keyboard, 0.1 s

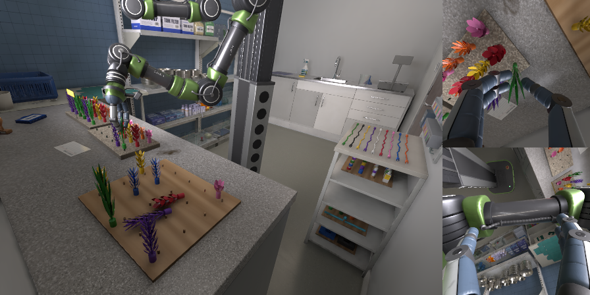R -243 -226 1255, 0 100 0, -91 0 -42, 126, tips 0 -75 146, 12 74 147, -12 74 147. L -352 289 712, -2 100 1, 5 1 -100, 16, tips 0 17 144, 12 -15 145, -12 -17 145. Base. Camera 1324, 3 45 89, 100 -6 0

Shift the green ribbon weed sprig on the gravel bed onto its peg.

L> f1 x15
